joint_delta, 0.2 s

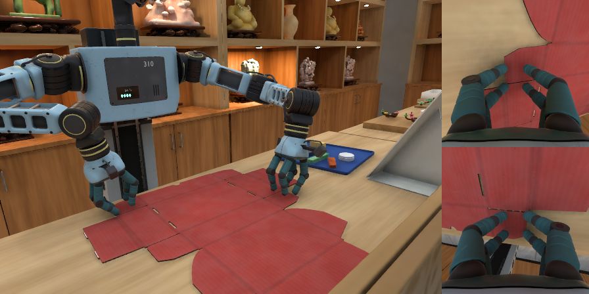R joints 62 67 -77 125 -98 73 -35, 378 -182 22, 0 25 -97, 1 -97 -25, 24, tips 19 -20 131, 19 20 131, -19 20 131, -19 -20 131. L joints 68 33 -69 67 -97 83 -60, 579 179 21, 0 -26 -97, 0 -97 26, 24, tips 19 20 131, 19 -20 131, -19 -20 131, -19 20 131. Torso joints 615. Base. Camera 1047 -365 342, -77 57 -28, 60 80 -4

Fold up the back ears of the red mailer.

R507501521464550493455499t500499500i500500500m500498500r500500500 L498515529483542503461501t500500500i500500500m500499500r500500500 B500500500
